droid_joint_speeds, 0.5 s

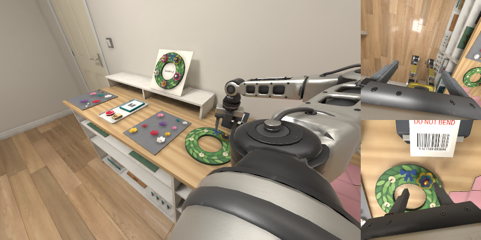R joints 74 123 -90 109 94 -75 60, 171 -575 69, 0 0 -100, -97 -25 0, 62. L joints 150 22 -120 84 -36 97 -130, 389 106 395, 0 0 -100, 0 -100 0, 110. Torso joints 377. Base. Head -56 35. Camera 88 -73 448, 46 -68 -57, -83 -56 0

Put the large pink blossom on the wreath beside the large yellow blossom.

[-0.09, -0.62, 0.29, -0.14, -0.07, -0.18, 0.63, 0.40, 0.00, 0.01, 0.00, 0.01, 0.00, 0.00, 0.00, 0.00, 0.000, 0.000, 0.000, 0.000, 0.00, 0.00]
